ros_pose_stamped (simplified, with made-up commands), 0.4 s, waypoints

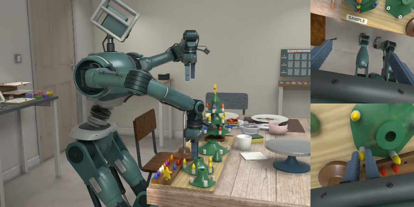R 480 -161 56, 0 0 -100, -8 -100 0, 12. L 370 219 345, 0 -1 -100, 1 -100 1, 110. Base. Camera 787 -1558 535, -32 93 -18, 95 32 -2
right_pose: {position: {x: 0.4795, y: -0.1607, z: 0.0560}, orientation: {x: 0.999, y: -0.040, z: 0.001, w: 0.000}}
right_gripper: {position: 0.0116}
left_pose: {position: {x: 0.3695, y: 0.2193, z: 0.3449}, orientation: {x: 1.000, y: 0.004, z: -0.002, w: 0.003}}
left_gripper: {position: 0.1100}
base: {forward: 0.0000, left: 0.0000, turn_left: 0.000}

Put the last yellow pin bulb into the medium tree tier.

right_pose: {position: {x: 0.4796, y: -0.1607, z: 0.0505}, orientation: {x: 0.999, y: -0.040, z: 0.001, w: 0.000}}
right_gripper: {position: 0.0075}
left_pose: {position: {x: 0.3693, y: 0.2191, z: 0.3451}, orientation: {x: 1.000, y: 0.004, z: -0.002, w: 0.003}}
